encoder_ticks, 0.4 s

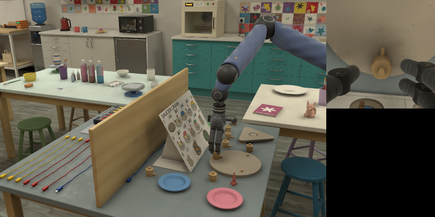R joints 115 11 -115 108 -64 17 87, 674 86 81, 1 1 -100, -15 99 1, 56, tips 0 -41 177, 15 37 178, -15 38 178. Torso joints 532. Base. Camera 173 1440 786, 48 -81 -34, -87 -50 -2
3360,2173,745,3274,1322,2243,3035,56,0,-41,177,15,37,178,-15,38,178,532,0,0,2048

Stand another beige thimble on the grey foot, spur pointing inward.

3401,2253,717,3313,1326,2260,2938,56,0,-40,177,15,38,178,-15,39,178,533,0,0,2048
